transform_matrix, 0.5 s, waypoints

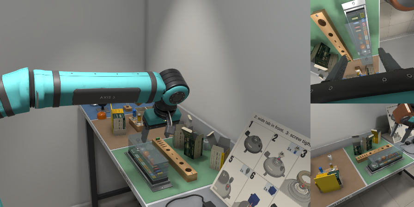R 520 171 170, -9 42 -90, -98 -20 0, 76. Camera 287 -698 636, 24 90 -36, 97 -25 2
matrix: 0.178 -0.980 -0.087 0.520 -0.887 -0.199 0.418 0.171 -0.427 0.003 -0.904 0.170; gripper: 0.076

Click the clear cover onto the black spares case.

matrix: 0.177 -0.980 -0.088 0.521 -0.888 -0.198 0.414 0.169 -0.423 0.005 -0.906 0.170
